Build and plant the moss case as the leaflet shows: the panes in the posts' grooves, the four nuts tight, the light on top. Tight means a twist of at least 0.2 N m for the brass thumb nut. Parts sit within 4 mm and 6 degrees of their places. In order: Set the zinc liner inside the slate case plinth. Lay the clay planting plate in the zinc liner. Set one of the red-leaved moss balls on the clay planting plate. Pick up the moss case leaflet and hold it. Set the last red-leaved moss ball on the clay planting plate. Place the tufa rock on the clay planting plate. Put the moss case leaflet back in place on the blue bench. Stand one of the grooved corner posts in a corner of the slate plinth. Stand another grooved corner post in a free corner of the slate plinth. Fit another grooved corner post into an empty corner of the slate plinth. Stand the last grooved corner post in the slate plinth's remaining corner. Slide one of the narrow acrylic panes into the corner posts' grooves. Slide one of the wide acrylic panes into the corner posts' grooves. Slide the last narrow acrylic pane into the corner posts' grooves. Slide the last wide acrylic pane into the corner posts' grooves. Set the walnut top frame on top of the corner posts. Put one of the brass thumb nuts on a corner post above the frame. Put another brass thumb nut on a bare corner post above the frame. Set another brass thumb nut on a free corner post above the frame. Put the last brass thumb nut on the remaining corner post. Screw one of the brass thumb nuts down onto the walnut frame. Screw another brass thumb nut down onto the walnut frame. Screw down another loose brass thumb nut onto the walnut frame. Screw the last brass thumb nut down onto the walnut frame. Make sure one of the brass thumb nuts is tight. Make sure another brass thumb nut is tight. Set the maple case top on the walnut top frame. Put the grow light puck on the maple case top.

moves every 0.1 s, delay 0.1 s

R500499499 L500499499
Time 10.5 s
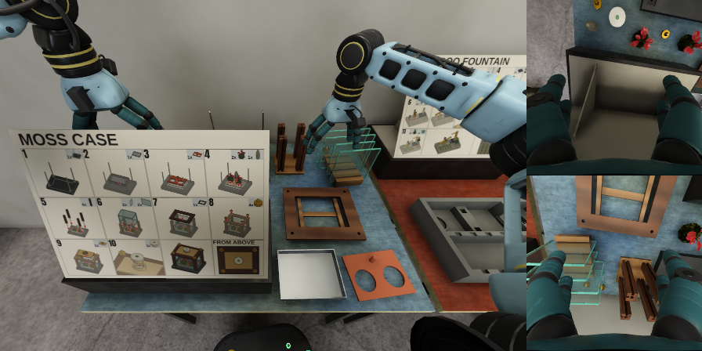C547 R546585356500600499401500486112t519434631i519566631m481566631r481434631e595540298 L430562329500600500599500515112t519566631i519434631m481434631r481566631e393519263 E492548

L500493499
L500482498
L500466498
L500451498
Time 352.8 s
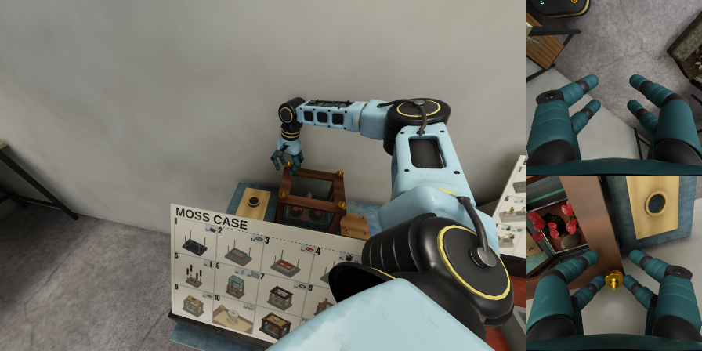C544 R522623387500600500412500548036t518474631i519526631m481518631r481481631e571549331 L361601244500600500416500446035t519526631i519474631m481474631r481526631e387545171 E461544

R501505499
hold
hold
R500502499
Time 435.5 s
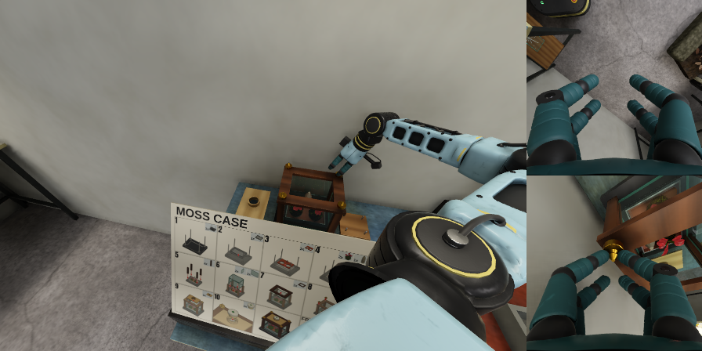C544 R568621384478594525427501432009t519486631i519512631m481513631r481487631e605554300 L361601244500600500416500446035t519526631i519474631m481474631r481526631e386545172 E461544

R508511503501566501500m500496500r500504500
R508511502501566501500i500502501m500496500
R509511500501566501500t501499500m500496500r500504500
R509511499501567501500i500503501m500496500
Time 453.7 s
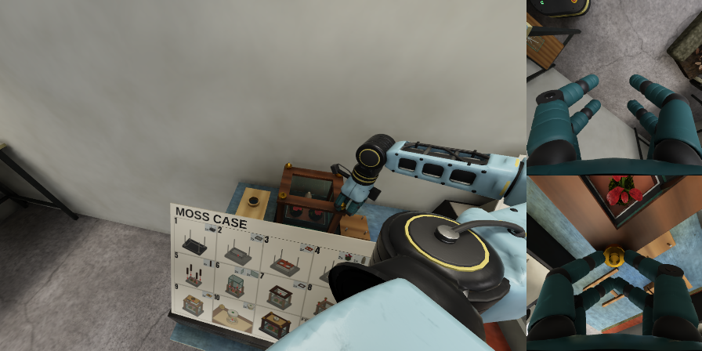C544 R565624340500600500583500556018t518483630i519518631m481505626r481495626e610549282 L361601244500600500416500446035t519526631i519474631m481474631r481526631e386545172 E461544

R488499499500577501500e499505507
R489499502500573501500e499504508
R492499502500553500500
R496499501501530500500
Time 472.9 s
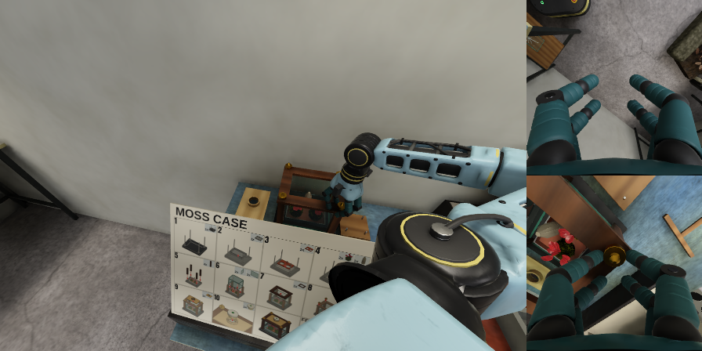C544 R558625342500600500551500414025t519480631i519521632m481516631r481483631e608548288 L361601244500600500416500446035t519526631i519474631m481474631r481526631e386545172 E461544

R498499507500546500500t500506498i500491497m500494498r500506498e498503508
R499499509500560500500t500516494i500476490m500481490r500519491e498506508
R501499511501570500500t500524489i500464481m500470481r500530482
R503500511501574500500t500525487i500462478m500472480r500528481
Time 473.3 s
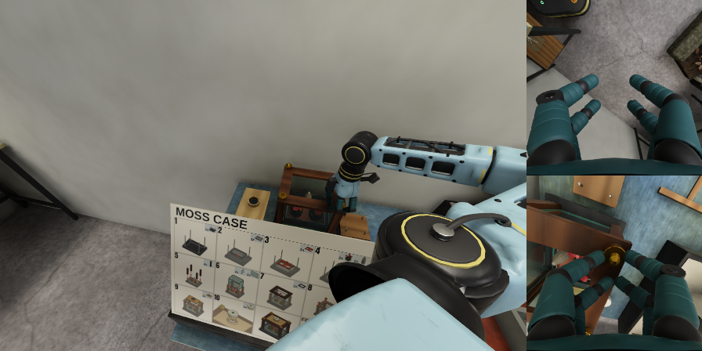C544 R557625344500600500501500400019t519483630i519518631m481505627r481494627e607548290 L361601244500600500416500446035t519526631i519474631m481474631r481526631e386545172 E461544

R505499510501575500500m500475483r500525483
R508499509500576500500t500524488e500503502
R510499507500576501500e499503501
R511499505500576500500e501503498
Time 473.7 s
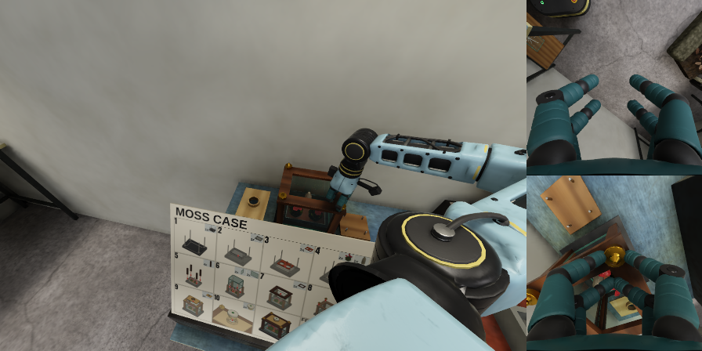C544 R559625348500600500426500432018t519484630i519518630m481504627r481494627e607549292 L361601244500600500416500446035t519526631i519474631m481474631r481526631e386545172 E461544

R512499503500576500500e502501495
R512499501500576500500e503500493
R512499498500576500500e502499493
R512499496500576500500e504499489
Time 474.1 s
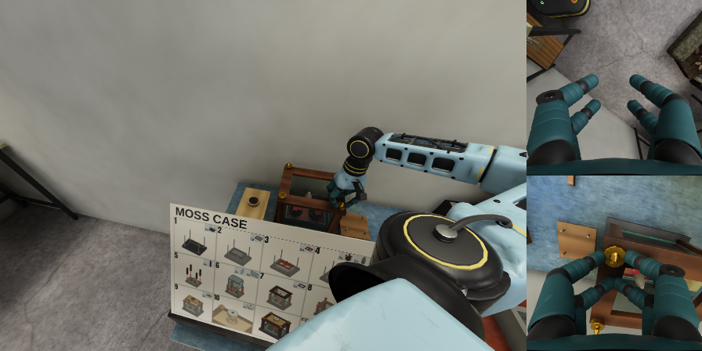C544 R562625349500600500401500511018t519484630i519518630m481504627r481494627e607550291 L361601244500600500416500446035t519526631i519474631m481474631r481526631e386545172 E461544

R511499493500577500500e503498489
R509499491500577500500e504499487
R507499489500576500500e503499488
R505499488500576500500e503499488
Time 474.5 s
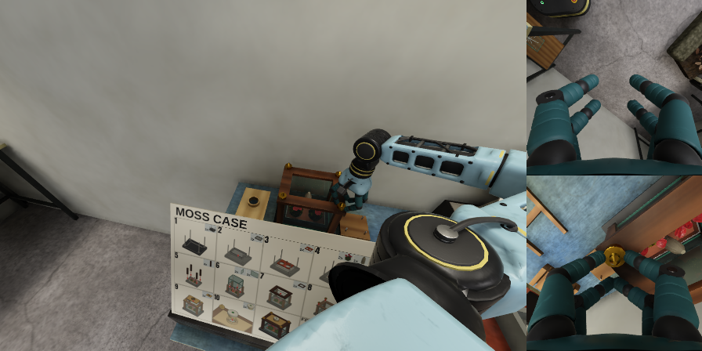C544 R566625347500600500443500582018t519484630i519518630m481504627r481494627e608549287 L361601244500600500416500446035t519526631i519474631m481474631r481526631e386545172 E461544

R502499488500576500500e502498490
R500499488500577500500e502499491
R497499488500576500500e502500492
R495499489500576501500e501502494
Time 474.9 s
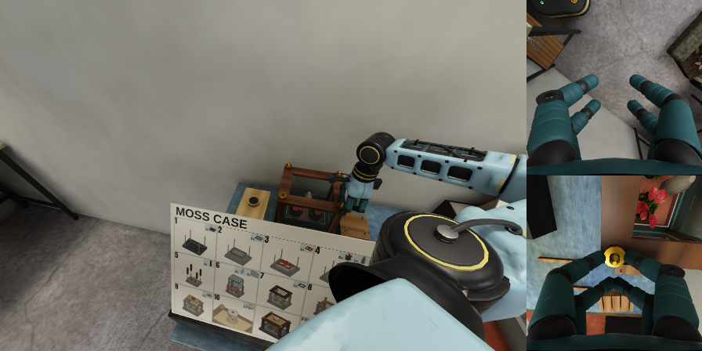C544 R566625343500600500525500597018t519483630i519518630m481504627r481494627e609549284 L361601244500600500416500446035t519526631i519474631m481474631r481526631e386545172 E461544

R493499490500576501500e500502497
R491499492500577501500e500503499
R490499494500577500500e500503502
R489499497500576500500e500504504
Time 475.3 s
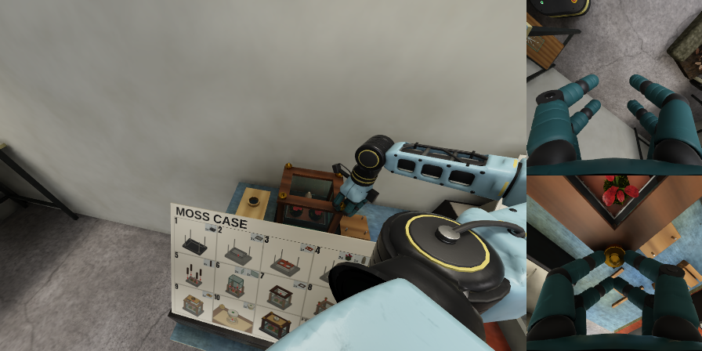C544 R564625340500600500589500545018t519484630i519518630m481504627r481494627e610549282 L361601244500600500416500446035t519526631i519474631m481474631r481526631e386545172 E461544

R489499499500576500500e500504506
R489499502501572501500
R493499502501553501500
hold
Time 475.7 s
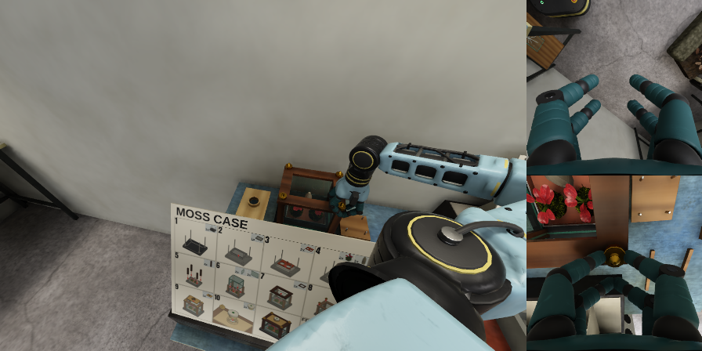C544 R560625340500600500594500465018t518484630i519518630m481504627r481494627e610551284 L361601244500600500416500446035t519526631i519474631m481474631r481526631e386545172 E461544

R499499500500512500500
hold
hold
hold
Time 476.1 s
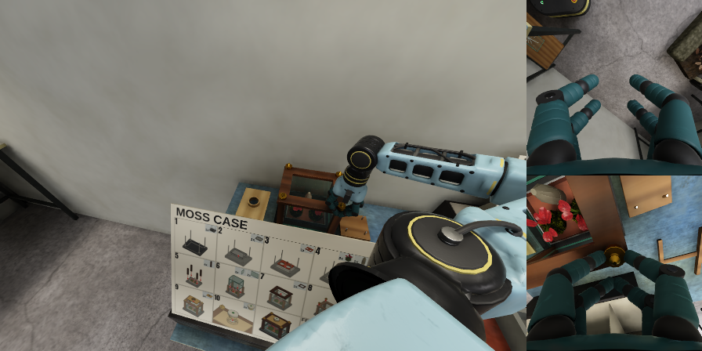C544 R560625340500600500586500449018t518484630i519518630m481504627r481494627e609551285 L361601244500600500416500446035t519526631i519474631m481474631r481526631e386545172 E461544

hold
R502499498501494500500t500513495i500479491m500487493r500513493
R503499498501485500500t500499500i500499500m500501500r500501500
R506499497500465500500t500498500i500502500m500502500r500498500
R510498497500445500500t500497500i500504500m500503500r500496500e502499491
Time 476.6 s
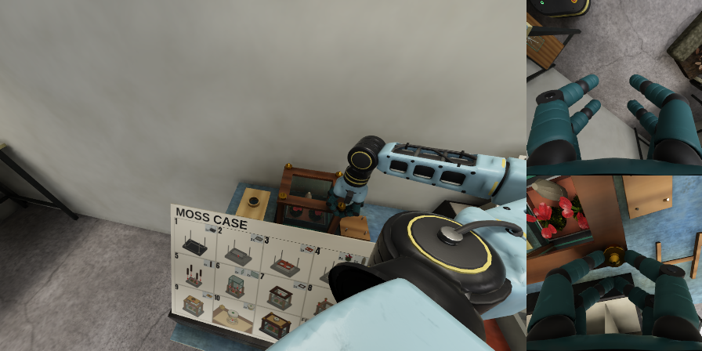C544 R560625340500600500591500458021t518482630i519519631m481506627r481493627e609551285 L361601244500600500416500446035t519526631i519474631m481474631r481526631e386545172 E461544

R512498498500431500500e501498492
R513498500500424500500e502499491
R513498503500422500500i500499500m500501500e501497495
R512498505500421500500e499498500
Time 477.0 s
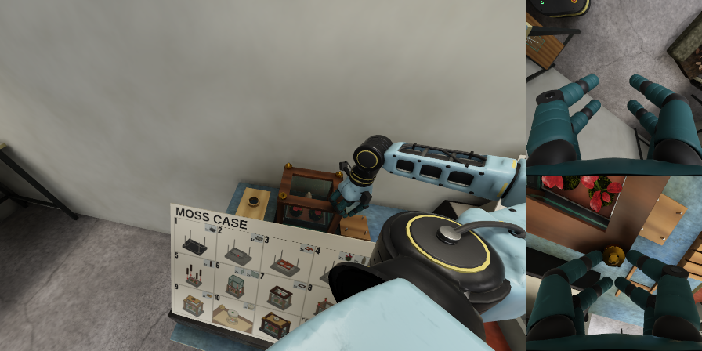C544 R563625340500600500595500530027t519479630i519522631m481508627r481490627e610550282 L361601244500600500416500446035t519526631i519474631m481474631r481526631e386545172 E461544

R510498508500420500500e500498501
R508498510500420499500e499499505
R505498511500420499500e499500507
R503498512500421500500t500501500m500507501r500495501e498500510
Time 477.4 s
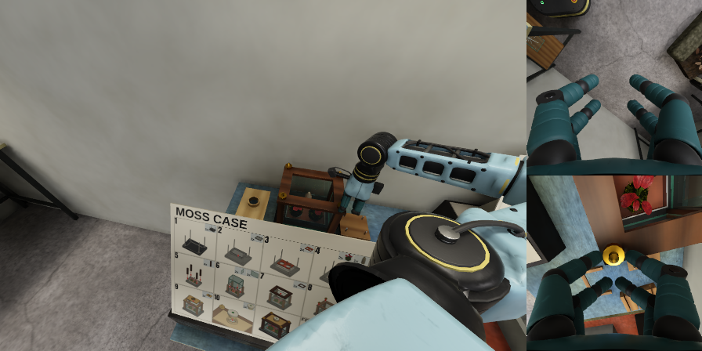C544 R566624343500600500536500593026t519479630i519521631m481509627r481490627e610549282 L361601244500600500416500446035t519526631i519474631m481474631r481526631e386545172 E461544

R499498512500421500500r500494501e497500512
R497498512500421500500r500495501e498501511
R494498510501420500500e496502513
R492497509501420500500e496501513
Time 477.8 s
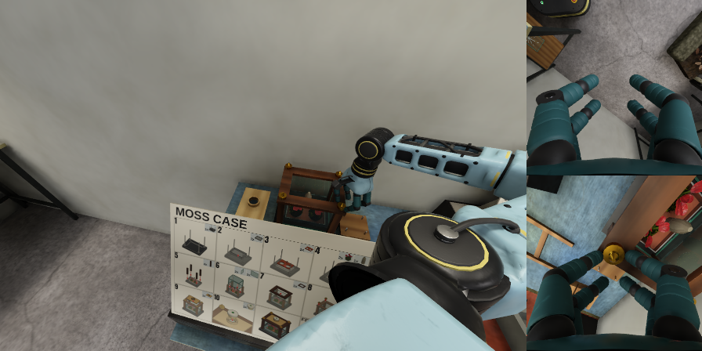C544 R566623347500600500451500587025t519480630i519521631m481515628r481485628e609549286 L361601244500600500416500446035t519526631i519474631m481474631r481526631e386545172 E461544

R490498506500420500500e496501513
R489498504500421499500e497501511
R488498501500421499500t500499500i500501500m500503501r500497501e497500510
R487498498500421500500m500505502r500495502e498501507
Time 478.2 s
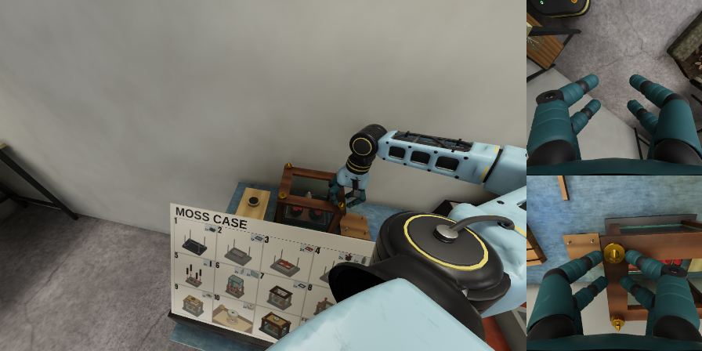C544 R563623349500600500401500516025t519480630i519521631m481516628r481484628e608549289 L361601244500600500416500446035t519526631i519474631m481474631r481526631e386545172 E461544

R488498495500421500500m500505502r500495502e499500504
R489498493500421500500t500499501m500504502e499500503
R491498491500421500500r500498501e501499499
R493498489500421500500e502498496
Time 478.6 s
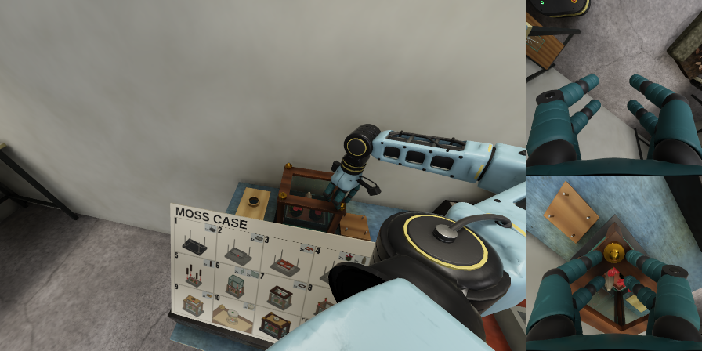C544 R559622348500600500425500434027t519478631i519522631m481521631r481480630e607550291 L361601244500600500416500446035t519526631i519474631m481474631r481526631e386545172 E461544

R496498487500421500500e502498494
R498498486500420500500m500501500r500499500e502497493
R501498486500420500500e503497490
R504498487500425500500e502496490
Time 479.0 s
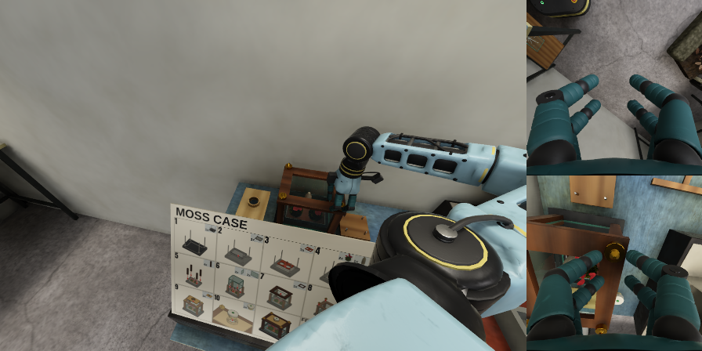C544 R557622344500600500505500400027t519478631i519522631m481522631r481478631e608549290 L361601244500600500416500446035t519526631i519474631m481474631r481526631e386545172 E461544

R504498491500446500500e502496492
R503499495500469500500e501498496
Re501500498
hold
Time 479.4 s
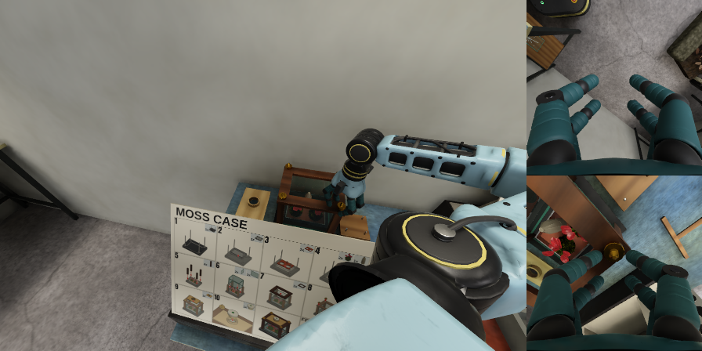C544 R558622342500600500559500419027t519478631i519522631m481522631r481478631e608548287 L361601244500600500416500446035t519526631i519474631m481474631r481526631e386545172 E461544

hold
hold
R500499499500502500500t500505500i500496500m500495500r500504500
R499499499500505500500
R499500500500509500500t500506500i500496500m500495500r500504500
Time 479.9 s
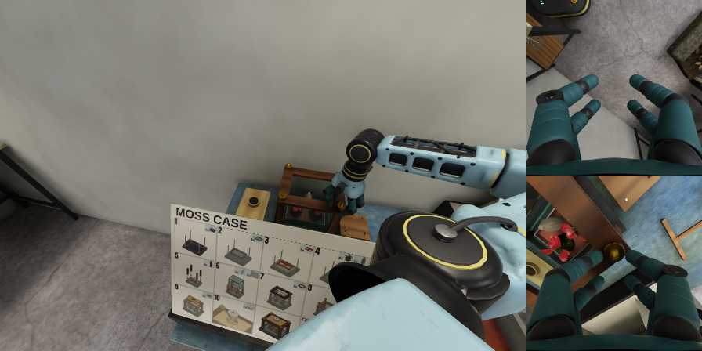C544 R558622342500600500559500420023t519481631i519520631m481520631r481480631e608548287 L361601244500600500416500446035t519526631i519474631m481474631r481526631e386545172 E461544

R499500501500513500500t500506500i500496500m500495500r500504500
R499501502500521500500t500505500i500496500m500495500r500504500
R499502504500531500500t500506500i500496500m500495500r500504500
R499504507501547500500t500506500i500496500m500495500r500504500
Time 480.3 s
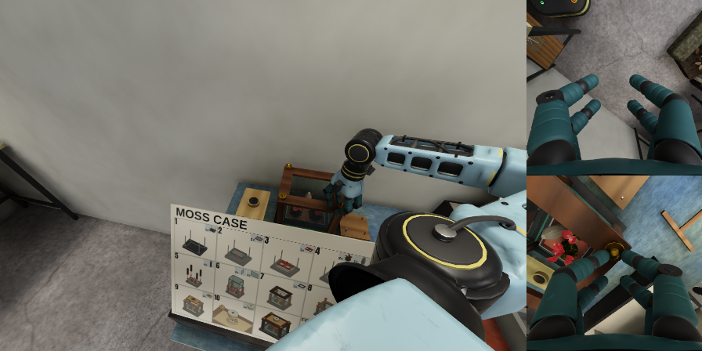C544 R558622342500600500545500411012t519487631i519515631m481514631r481484631e608548288 L361601244500600500416500446035t519526631i519474631m481474631r481526631e386545172 E461544

R499506509501561500500t500500499i500496500m500495500r500504500e497505510
R502509510500572500500i500501500m500495500r500504500e497505510
R504511511500577501500t500499500m500495500r500504500e497506510
R507511511500579501500t500499500m500495500r500504500e497504508
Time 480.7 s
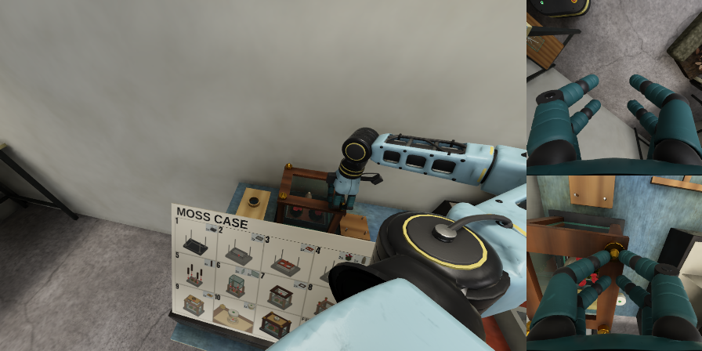C544 R557623346501600501480501402009t518488630i519513630m481509631r481489631e608549291 L361601244500600500416500446035t519526631i519474631m481474631r481526631e387545172 E461544

R509511510500579501500r500504500e499503504
R511511508500579502500t500498501i500503501r500504500e500503500
R513511506500579502500t501498501r500505500e502502496
R514511503500580502500t501503500i500496499m500491496r500507497e503501493
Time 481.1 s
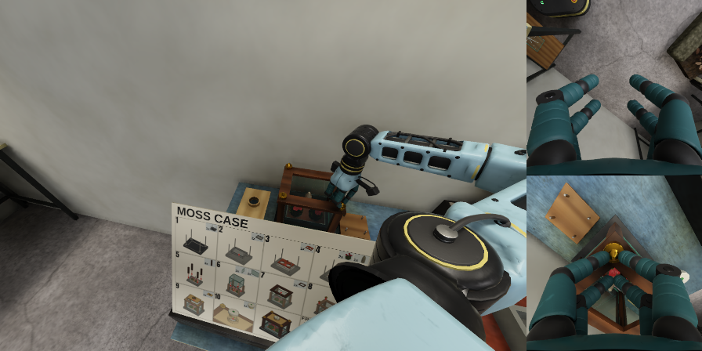C544 R560623349501600500412501453009t518487630i519513629m481506632r481492631e607550293 L361601245500600500416500446035t519526631i519474631m481474631r481526631e387545173 E461544

R515511500500580502500t501512495i500482492m500477487r500521488e503500491
R514510497501580501500t500521489i500470482m500466475r500532476e503499490
R513510494501579501500t500522488i500467479m500465472r500533474e504499487
R511510491501579500500i500467480m500466473e504499487
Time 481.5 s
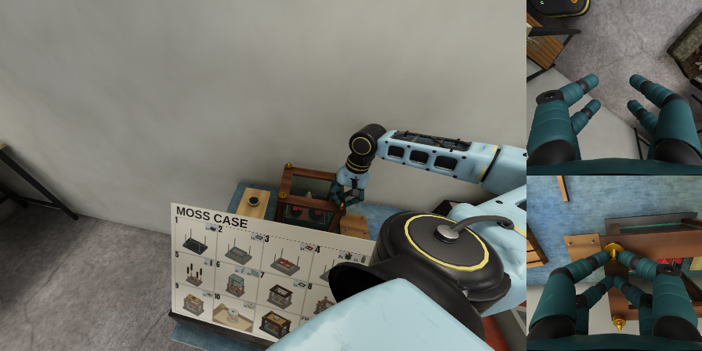C544 R564623350500600500408500539009t518487629i519512629m481504631r481494630e608550291 L361601245500600500416500446035t519526631i519474631m481474631r481526631e386545173 E461544

R510510489501579500500r500532475e504499486
R507510488500579500500e503499488
R504510487500577500500e503499488
R502510489500567500500e501499493
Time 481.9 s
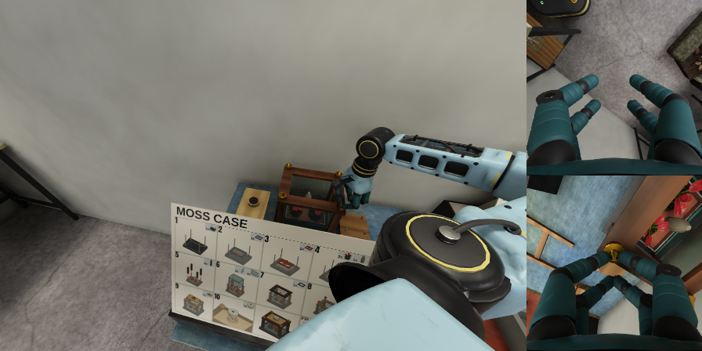C544 R567623347499600500472499596009t518488629i519512629m481504631r481494630e609550286 L361601245500600500416500446035t519526631i519474631m481474631r481526631e386545173 E461544

R500510491499556499500e501501496
R498510492499547499500
R498510493499542499500
R497510494499540499500
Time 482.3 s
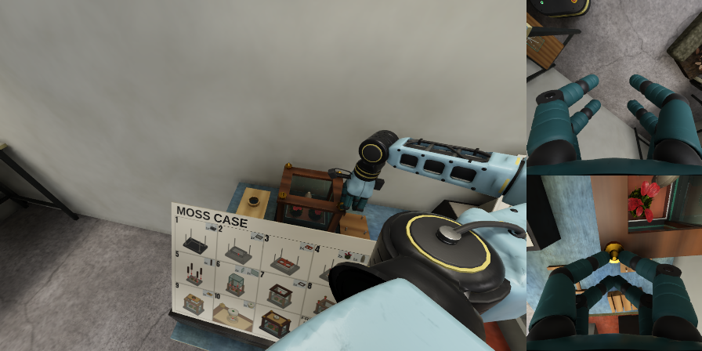C544 R567623344499600501535499594009t518488629i519513629m481504631r481494630e610550283 L361601245500600501416500446035t519526631i519474631m481474631r481526631e386545173 E461544

R497510495498540500500
R496509495498540500500
R496509496498541500500e499504504
R495509496498541500500
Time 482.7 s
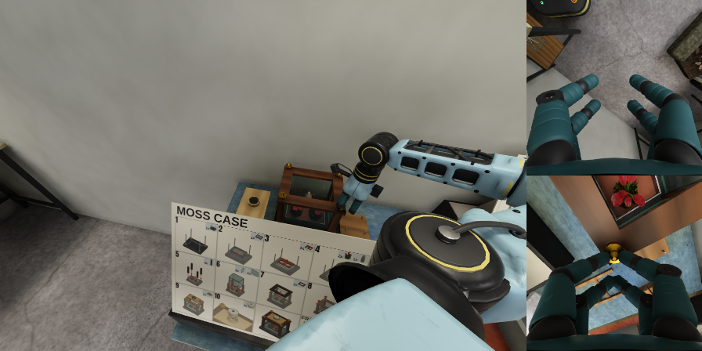C544 R565623342499600502571499570009t517488629i519513629m481504631r481494630e610549282 L361601245500600501416500446035t519526631i519474631m481474631r481526631e386545173 E461544

R495509497498539500500
R501501502500497500500
hold
hold
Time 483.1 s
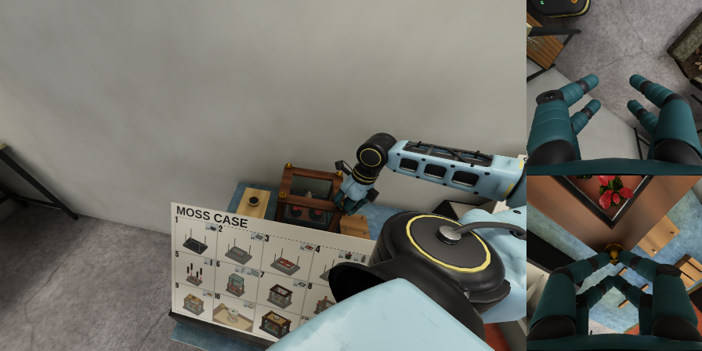C544 R564623341500600503586499551009t517488629i519513629m481504631r481494630e610549281 L361601245500600500416500446035t519526631i519474631m481474631r481526631e386545173 E461544

hold
hold
R500503502498500500500
R499505503497502500500
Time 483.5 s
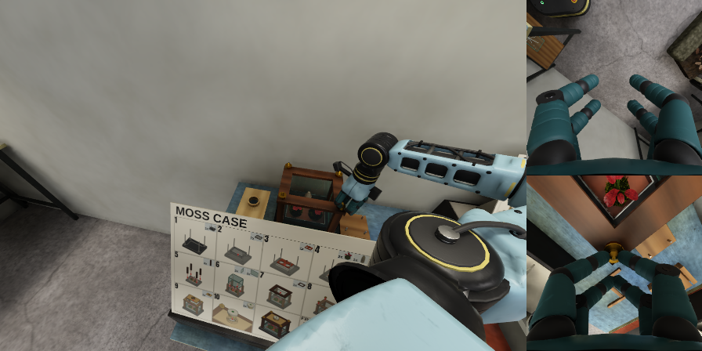C544 R565623341500600502581499559008t518487629i519512629m481504631r481494630e610549281 L361601245500600500416500446035t519526631i519474631m481474631r481526631e386545172 E461544

R499507502497505500500
R499510502498507500500
R499511502499509500500
R498512501499510500500
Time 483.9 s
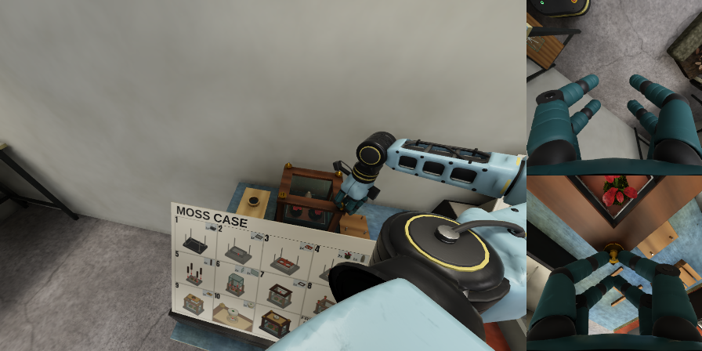C544 R565623342500600501584500554009t518487629i519512629m481504631r481494630e610549283 L361601245500600501416500446035t519526631i519474631m481474631r481526631e386545173 E461544

R499512501499510500500
R499512502498509500500
hold
hold
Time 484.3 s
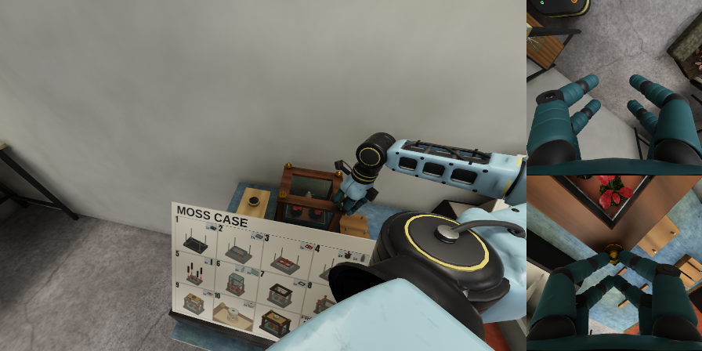C544 R564623342500600502589499546009t516487629i519512629m481504631r481494630e610549283 L361601245500600501416500446035t519526631i519474631m481474631r481526631e386545173 E461544

hold
hold
R501506502t502522489r500532476e500503503
R501501502t502516493i500475487m500476483r500523485e500503502
R501497502t502504499i500493497m500498495r500503496e500504501
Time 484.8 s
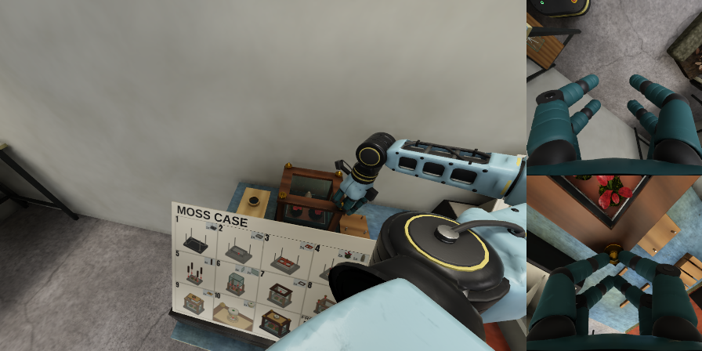C544 R564623342500600502589500545009t516487629i519512629m481504631r481494630e610549283 L361601245500600501416500446035t519526631i519474631m481474631r481526631e386545173 E461544

R500493501t502494501i500506501m500514500r500488500
R500488501t502492502i500508502m500515501r500486501
R500486500t501492502i500509502m500513502
R501489499t501497501i500505501
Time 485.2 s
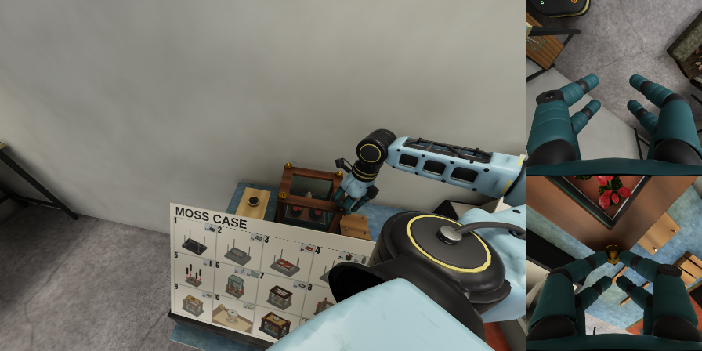C544 R564621341500600500590500544016t518483630i519515630m481513630r481487630e610550281 L361600244500600500416500446035t519526631i519474631m481474631r481526631e386545172 E461544

hold
hold
hold
hold
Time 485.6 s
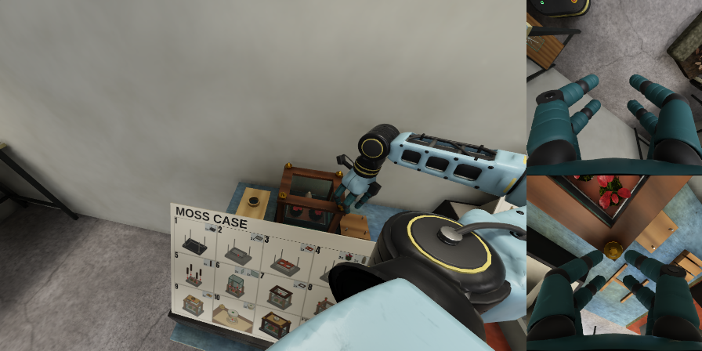C544 R564618341500600500590500544024t519480631i519520631m481520631r481480631e610549281 L361601244500600500416500446035t519526631i519474631m481474631r481526631e386545172 E461544

hold
R500487499500498500500t500495500i500505500m500505500r500495500
R498474502500493500500
R491467510499476498500
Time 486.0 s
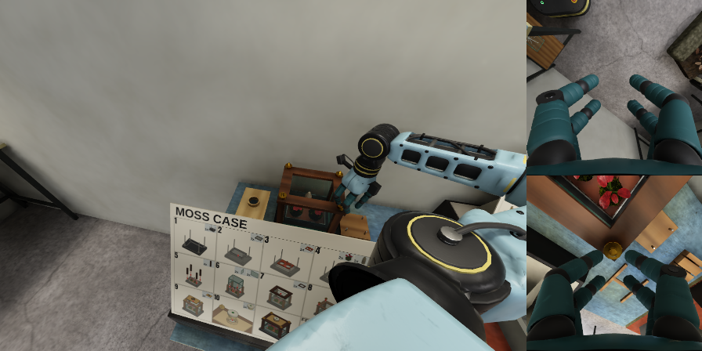C544 R564618341500600499590500544026t519479631i519521631m481521631r481479631e610549281 L361601244500600500416500446035t519526631i519474631m481474631r481526631e386545172 E461544

R484469519497457497500t500499500e493505533
R477478526496440496500m500501500
R474488530496432495500
R473495531497428494500
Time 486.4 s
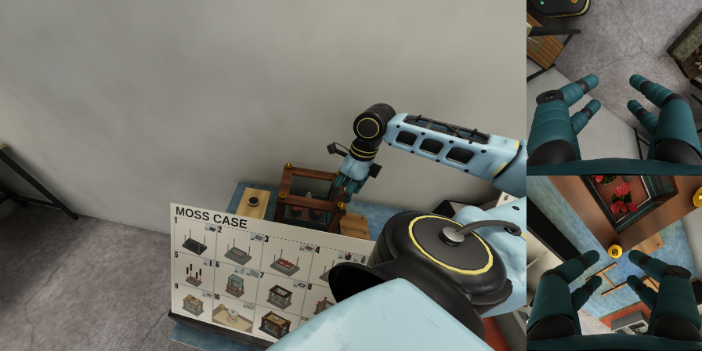C544 R560608346503600498567500575034t519475631i519525631m481525631r481475631e608550289 L361601244500600500416500446035t519526631i519474631m481474631r481526631e386545172 E461544

R473499530499427494500
R473499529500426494500
R473499529502426494500
R473500529503426494500
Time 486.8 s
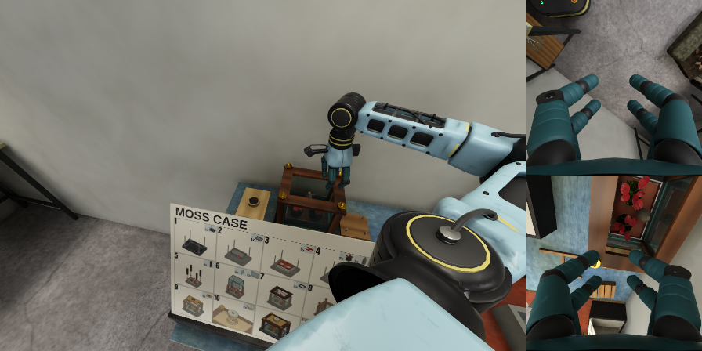C544 R551607356510599500492501600034t519475631i519525631m481525631r481475631e602551303 L361601244500600500416500446035t519526631i519474631m481474631r481526631e386545171 E461544

R473500530504427495500
R473500530505427495500
R474500530506426496500
R474500530507426498500
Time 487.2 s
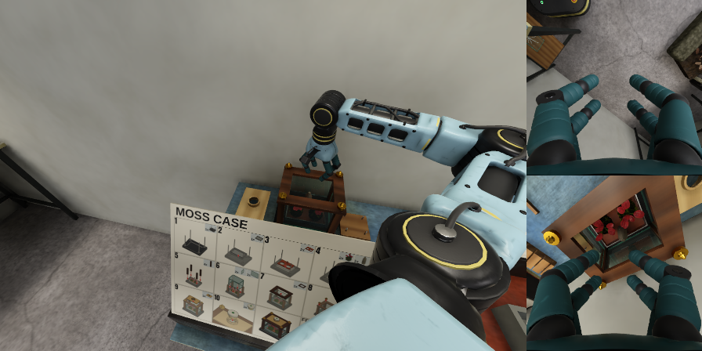C544 R542607366511599513421500561034t519475631i519525631m481525631r481475631e597552311 L361601244500600500416500446035t519526631i519474631m481474631r481526631e386545171 E461544

R475500530507426499500
R475500530507426501500
R476500531507426502500
R476500531506426504500
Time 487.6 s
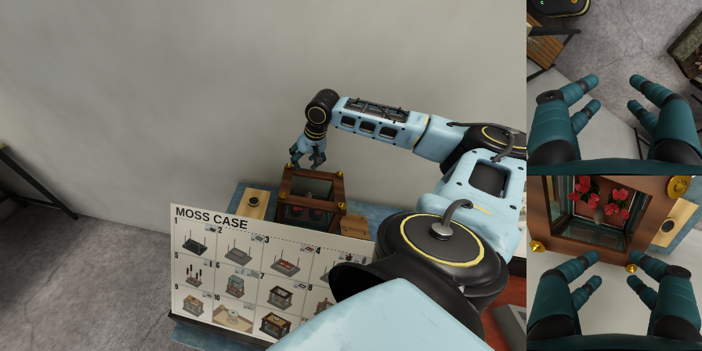C544 R534607377496597523401500483034t519475631i519525631m481525631r481475631e594553314 L361601244500600500416500446035t519526631i519474631m481474631r481526631e386545171 E461544

R476503532506427505500
R477511531505430505500
R479521529504436506500e468509527 Le500501501
R485529520503454504500
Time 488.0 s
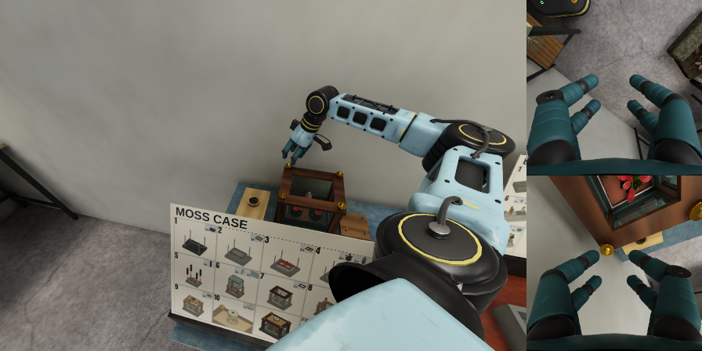C544 R525608387475596515445499416034t519475631i519525631m481525631r481475631e589555320 L361601244500600500416500446035t519526631i519474631m481474631r481526631e386545171 E461544

R491532512502473503500
R497530504
R500526500
R501517498
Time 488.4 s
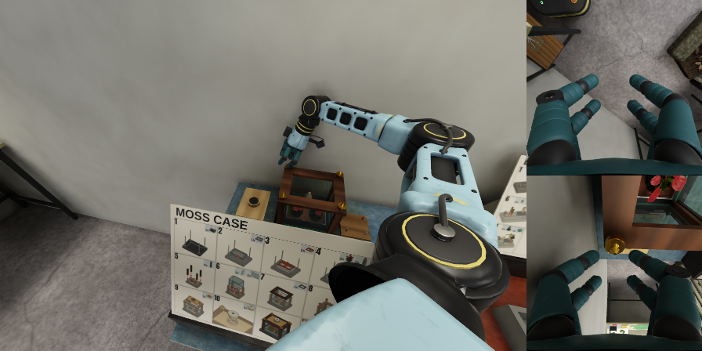C544 R521618392467594505484499401034t519475631i519525631m481525631r481475631e582558325 L361601244500600500416500446035t519526631i519474631m481474631r481526631e387545171 E461544

hold
hold
hold
hold
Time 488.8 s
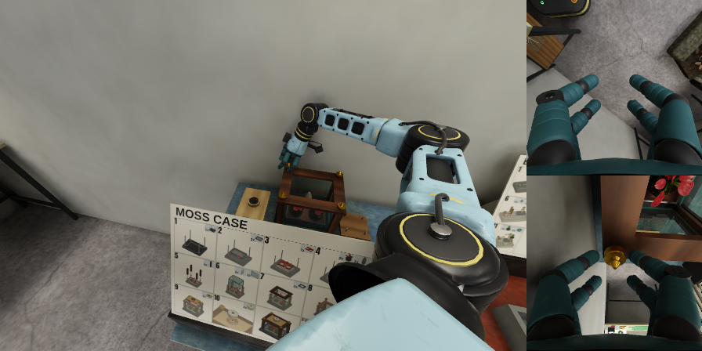C544 R521623392467594505484500401034t519475631i519525631m481525631r481475631e581559326 L361601244500600500416500446035t519526631i519474631m481474631r481526631e386545171 E461544

R500499499501502501500t500506500i500494500m500494500r500505500
R499499499501504501500t500512500i500488500m500488500r500512500
R499499499501508501500t500503499i500496499m500496499r500503499
R499499500500513500500t500509496i500484494m500485494r500515494
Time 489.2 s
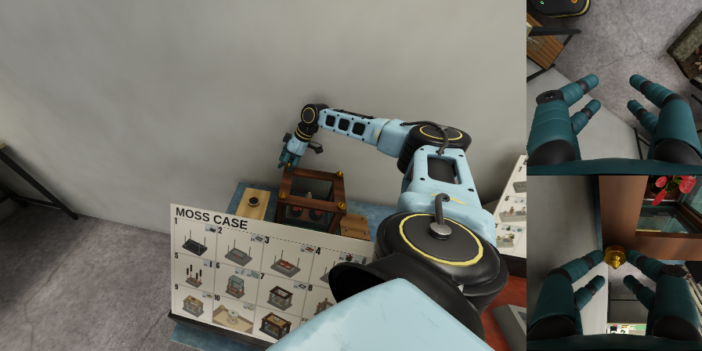C544 R520623392466594507482500402022t519482632i519520632m481518631r481482631e581559325 L361601244500600500416500446035t519526631i519474631m481474631r481526631e386545171 E461544

R500499501500521500500t500518491i500472486m500474486r500526487
R501499503500530500500t500524488i500464479m500467480r500533481
R503498503500543500500m500477486r500523486
R504498504500554501500t500524489i500463479r500522487
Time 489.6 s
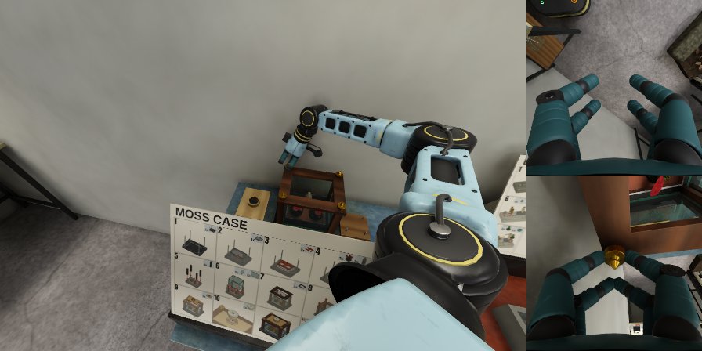C544 R521623393469594515458500409019t519483629i519518630m481505625r481495625e583559324 L361601244500600500416500446035t519526631i519474631m481474631r481526631e386545171 E461544

R505498504500561501500m500478486
R506498503501565501500
R506498502501566501500
R507498502501567501500
